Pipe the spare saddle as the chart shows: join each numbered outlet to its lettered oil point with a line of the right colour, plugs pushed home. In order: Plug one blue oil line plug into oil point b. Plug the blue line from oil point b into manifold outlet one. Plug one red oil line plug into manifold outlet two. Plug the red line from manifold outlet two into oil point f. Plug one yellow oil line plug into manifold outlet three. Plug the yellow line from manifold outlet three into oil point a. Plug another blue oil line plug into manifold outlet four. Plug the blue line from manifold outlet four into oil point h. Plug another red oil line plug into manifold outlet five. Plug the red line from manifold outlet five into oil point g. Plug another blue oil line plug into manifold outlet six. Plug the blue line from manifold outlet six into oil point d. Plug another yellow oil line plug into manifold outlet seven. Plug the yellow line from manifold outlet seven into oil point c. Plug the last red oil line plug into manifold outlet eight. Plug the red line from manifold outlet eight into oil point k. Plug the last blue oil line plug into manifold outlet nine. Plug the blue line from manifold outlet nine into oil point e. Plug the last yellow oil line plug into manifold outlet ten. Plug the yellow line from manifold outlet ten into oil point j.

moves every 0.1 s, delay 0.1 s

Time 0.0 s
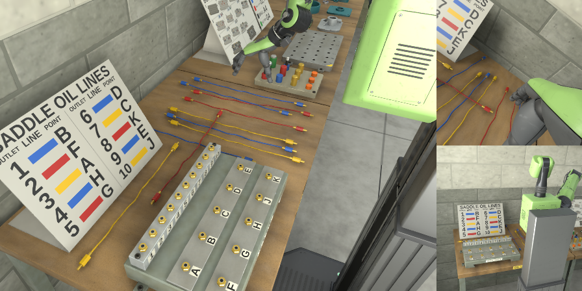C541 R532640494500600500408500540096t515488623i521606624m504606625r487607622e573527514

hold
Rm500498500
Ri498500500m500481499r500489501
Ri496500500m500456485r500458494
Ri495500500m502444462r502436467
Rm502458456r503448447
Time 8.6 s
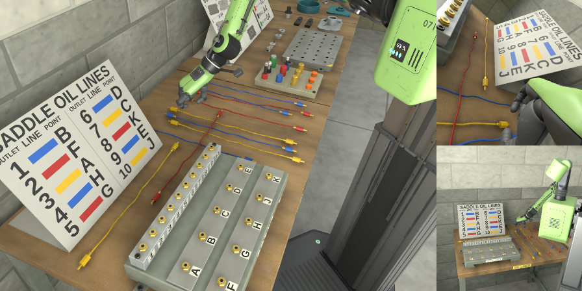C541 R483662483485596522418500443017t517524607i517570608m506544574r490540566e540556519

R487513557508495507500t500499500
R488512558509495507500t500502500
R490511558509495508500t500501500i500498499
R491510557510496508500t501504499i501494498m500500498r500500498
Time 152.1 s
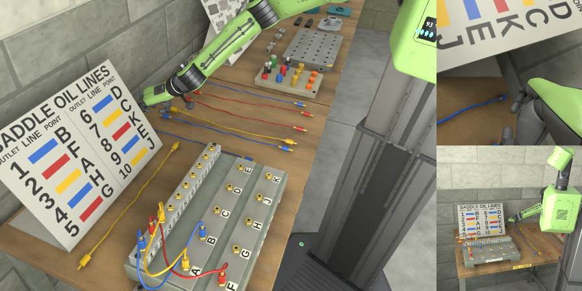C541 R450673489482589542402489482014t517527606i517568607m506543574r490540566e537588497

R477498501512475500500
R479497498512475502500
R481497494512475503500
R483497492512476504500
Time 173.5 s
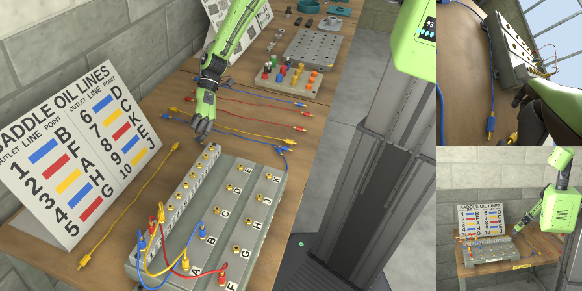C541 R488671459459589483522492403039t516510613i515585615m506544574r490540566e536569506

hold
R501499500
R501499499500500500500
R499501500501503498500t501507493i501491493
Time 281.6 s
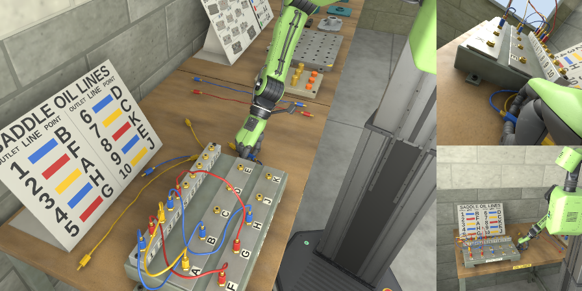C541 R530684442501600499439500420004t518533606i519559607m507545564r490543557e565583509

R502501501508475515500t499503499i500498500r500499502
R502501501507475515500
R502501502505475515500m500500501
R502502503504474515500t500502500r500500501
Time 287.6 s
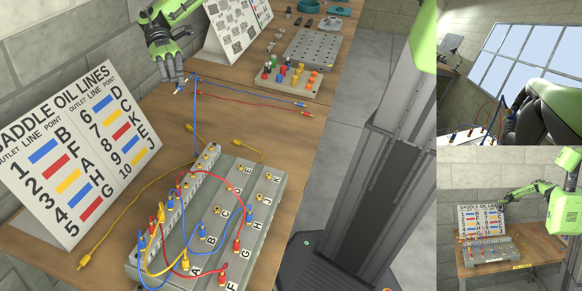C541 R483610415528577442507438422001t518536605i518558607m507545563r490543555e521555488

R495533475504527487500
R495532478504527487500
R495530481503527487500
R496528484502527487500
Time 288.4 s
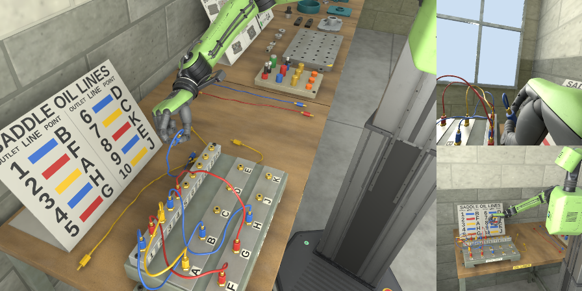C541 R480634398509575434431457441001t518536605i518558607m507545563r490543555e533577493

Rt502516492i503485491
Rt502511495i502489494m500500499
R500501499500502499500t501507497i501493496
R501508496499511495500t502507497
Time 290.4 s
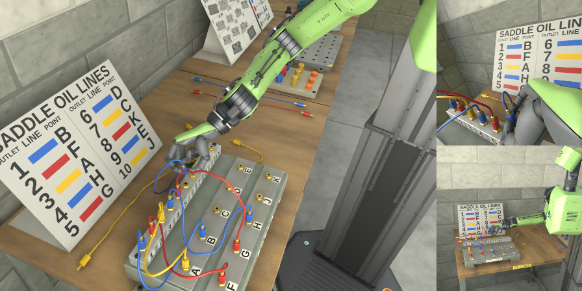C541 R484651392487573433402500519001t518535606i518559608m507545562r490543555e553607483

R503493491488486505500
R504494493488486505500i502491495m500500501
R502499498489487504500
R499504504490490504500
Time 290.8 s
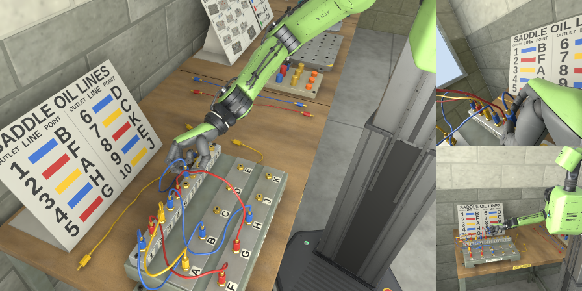C541 R486648388495561421400494502001t518535606i519559608m507545562r490543555e552604486

R497511506i501492496
R497515506
R498510503
hold
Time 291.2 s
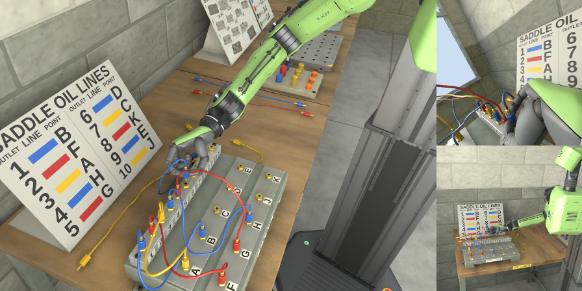C541 R485652390500554416401491494001t518535606i519559608m507545563r490543555e553605485

hold
R500501499500501499500
R500502499501502498500
R500503500
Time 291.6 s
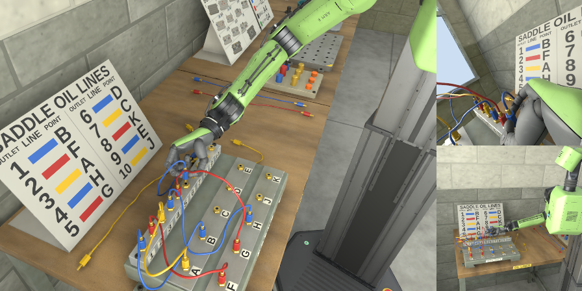C541 R485653391500554416401491494001t518535606i519559608m507545563r490543555e553605485

R500504500
R500506500500501500500
R500506499
R500506499
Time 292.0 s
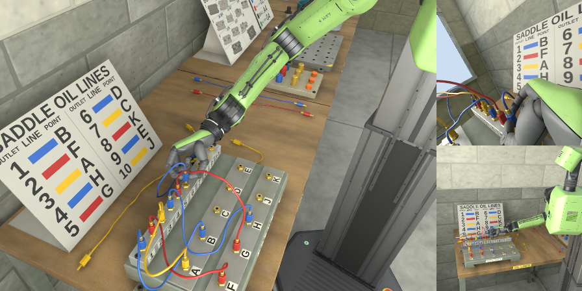C541 R485655391499554416400492496001t518535606i519559608m507545563r490543555e554607484

R500506500501501500500
R500505501506503500500t501509495i501491495
R500504501512505499500t501511494i501489494
R500502501514506499500t501513493i502488493
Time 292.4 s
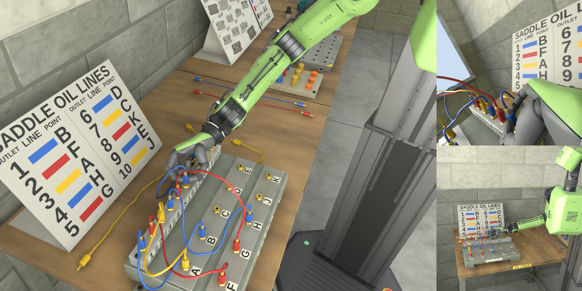C541 R485657390497557418400492498001t518535606i519559607m507545563r490543555e555608483

R500502501514506500500t502514492i503486492
R501502501515506500500t502516491i503485491
R501502501514506499500t502518490i504483489
R501504502509504499500
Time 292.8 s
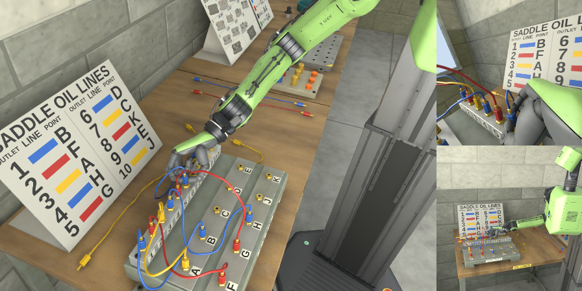C541 R485657390491572432400492505001t518536605i519559607m507545563r490543555e555609481

R501506503t502517490
R501507504
hold
R501506505501500499500
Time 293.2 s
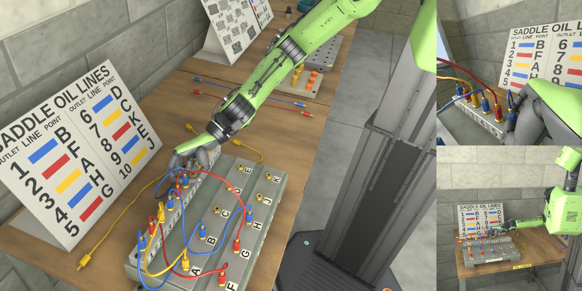C541 R485658390489577437401492507000t518537604i518559607m507545563r490543555e556610479

hold
hold
Rt502513494i503486493
Rt500504498i501495498
Rt500499500i500501500
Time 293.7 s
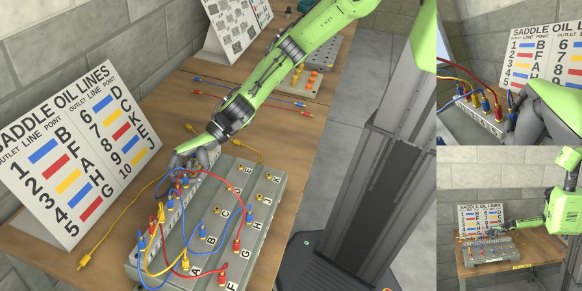C541 R485658390489577437401491507000t518537604i518559607m507545563r490543555e556610480

Rt500498500i500501500
Rt500496501i500502499
Rt500496501i500503499
Rt498489501i499510500m500499505r500498504
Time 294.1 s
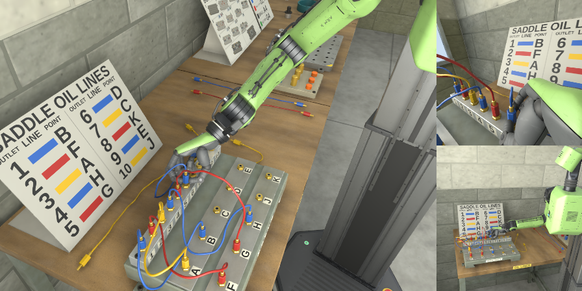C541 R485659392489577438401492507004t519534605i518561607m507545563r490543555e556610480

Rt498491501m500499506r500497506
Ri499506501m500500506r500497507
Rm499500506r500499506
Rm499500505r500500505
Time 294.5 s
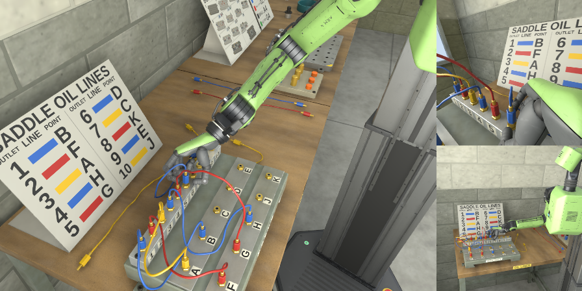C541 R485659392489578438401492507018t517524606i517571608m507544568r490540561e556610480

Ri500499500m500499504
hold
hold
R499497500500504498500t500501500i500498499
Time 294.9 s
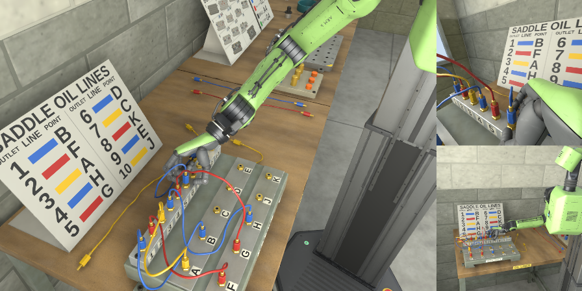C541 R485659392489578438401492507018t517524606i517570608m506543574r490540566e556610480

R499495501500508495500t501506499i501495498m500500499r500500499
R499494501500510495500t500502500i500498500m499500500r500500501
R499494501501510495500t500506499i501495499m500500498r500500499
Rt500499500i500500501m500500501r500500501
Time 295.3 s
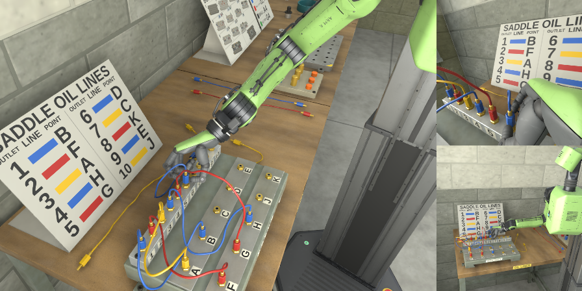C541 R484657392487578439402498518013t517527606i517567607m506543573r490540566e556611479

R500499500500502499500t500499501i500501501
hold
hold
Rt500505500i500495500
R501499499
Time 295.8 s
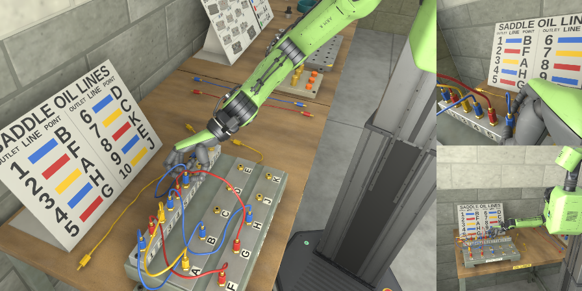C541 R484657392487579440402500522013t517527607i517567608m506543574r490540566e555611478

Ri500495500
R501500500i500495500
Rt500501500i500495500
Rt500502500i501495500
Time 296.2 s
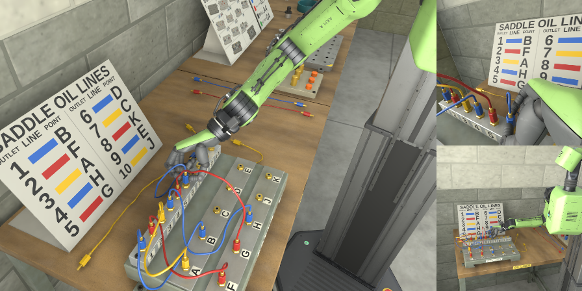C541 R484656392487579440402500522006t517532607i518562608m506543574r490540566e555611478

Rt500503500
Rt501502498i501496498
Rt501510494i502489493m500500497r500500497
R500500499502502499500t502518489i503482487
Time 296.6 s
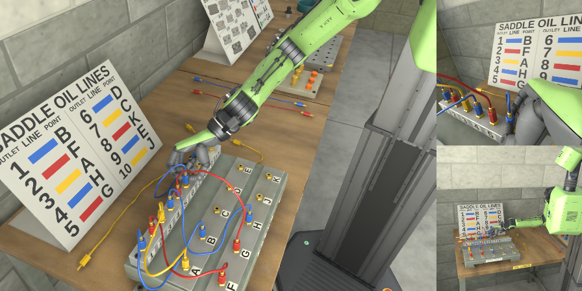C541 R484656392487579440402500522003t517533607i519559609m506543574r490540566e555611478

R500500498503503499500t502520488i504481486m500500497r500500497
R500501499502502499500t502521488i504479486m500500497r500500497
R500503500501500500500m500500497
R501504500m500500497r500500497
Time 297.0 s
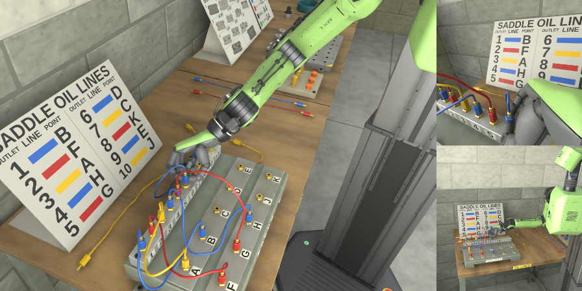C541 R484657392486581442403501524002t518534606i519558608m506543571r490540563e555612476

R501505501m500500497r500500497
R501507501
R502510502500499500500m500500497r500501497
R502512502
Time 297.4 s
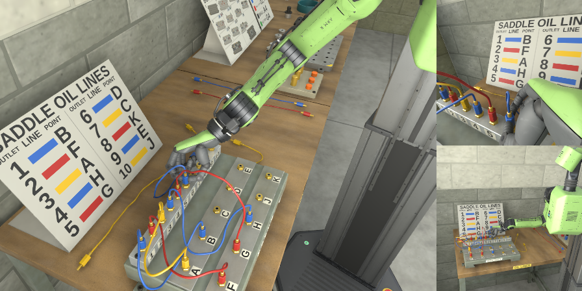C541 R484657392486581442403501523002t518534606i519558608m506543567r490541559e556612476

R501513503501499499500m500500497
R501513503m500501498r500501499
R502512503
R502512503501500499500
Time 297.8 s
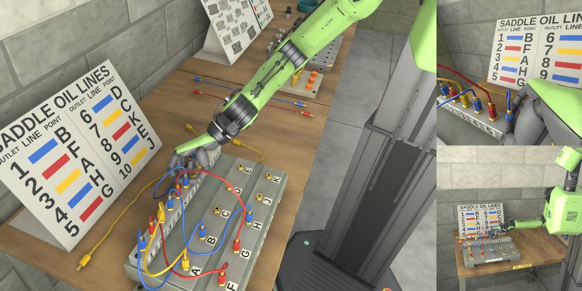C541 R485659392487580442402500521002t519534606i519559609m506544564r490542557e556613476

R502511503
R500507502
R499503500501502499500
R499500500501503499500
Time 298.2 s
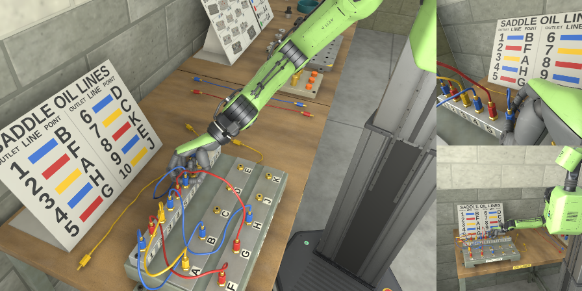C541 R485659392488580442402500521002t519535605i519560609m506544563r490542556e556613476

R499499500500502499500
R499503500
R500507501500499500500
R501509502
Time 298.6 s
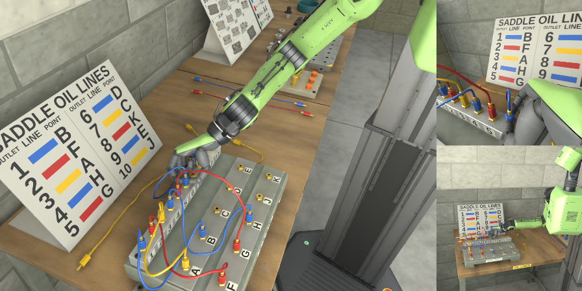C541 R485659392487581443403501523002t519535606i519559610m506544563r490542556e556613476

R501511502500499500500
R500508501501500499500
R500504501501502499500
hold
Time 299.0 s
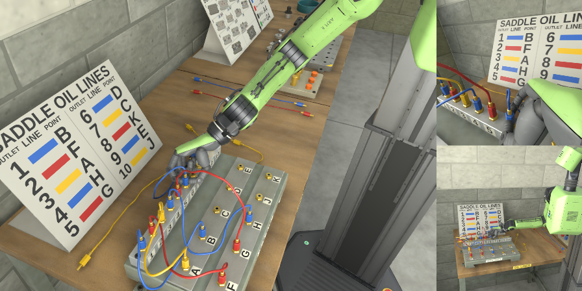C541 R485659392487580442402500521002t519535605i519559609m506544563r490542556e556613476

hold
R500504500t501515492i503483489r500501499
Rt500505498i500493497r500501500
Rt500499500i500501500r500499500
Rt501498501i501502500r500499501
R500504501t500496501i500504500
